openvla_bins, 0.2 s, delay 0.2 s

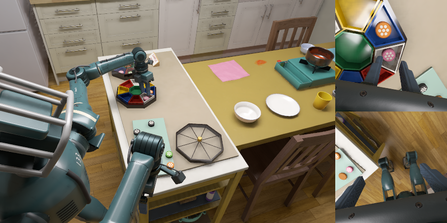R -55 231 739, -5 71 70, -18 68 -71, 110. L -116 -104 1332, 10 80 59, 74 34 -59, 34. Base. Camera 937, 5 -71 -70

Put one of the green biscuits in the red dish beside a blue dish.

128 128 128 128 128 128 255 131 149 105 133 133 137 97 128 128 128
